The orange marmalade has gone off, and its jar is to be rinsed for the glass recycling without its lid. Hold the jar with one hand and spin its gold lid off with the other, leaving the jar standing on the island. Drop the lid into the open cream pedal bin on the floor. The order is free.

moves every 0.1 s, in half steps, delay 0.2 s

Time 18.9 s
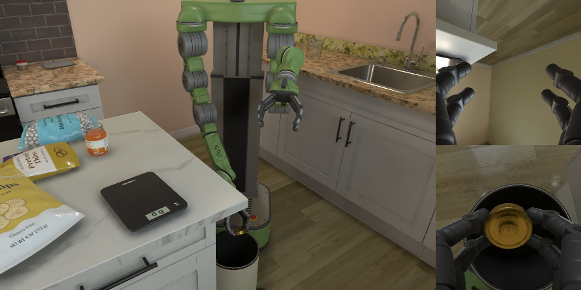C528 R523755529524584452410500456043t519471646i518529646m482529646r482471646e484646607 L547603485477561424596500471090t519553647i518447647m482447647r482553647e565623582

Ri505461483m505461483r505539483
Ri505461483m505461483r505539483
R497500500i505461483m505461483r505539483 L497498503
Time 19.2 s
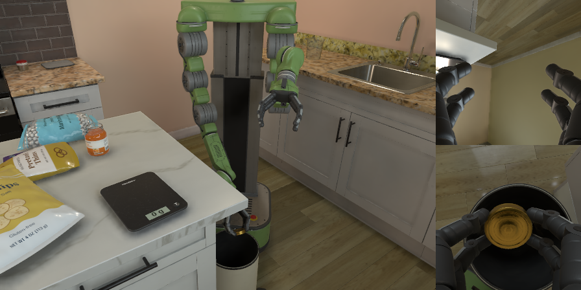C528 R522755529524584452410500456043t519471646i518529646m482529646r482471646e484646607 L547603485477561424596500471090t519553647i518447647m482447647r482553647e565623582

R496500498i505461483m505461483r505539483 L494498502
Ri505461483m505461483r505539483
Ri505461483m505461483r505539483
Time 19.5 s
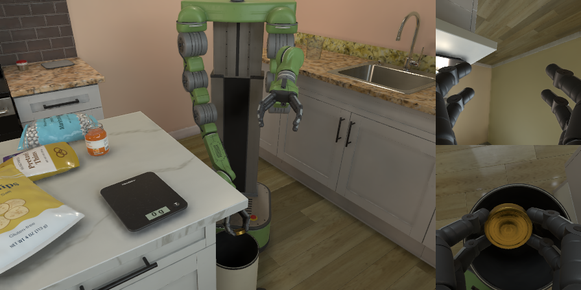C528 R522755529524584452410500455043t519471646i518529646m482529646r482471646e484646607 L547603485477561424596500471090t519553647i518447647m482447647r482553647e565623582

Ri505461483m505461483r505539483
Rt499527490i503462484m503463484r503537484
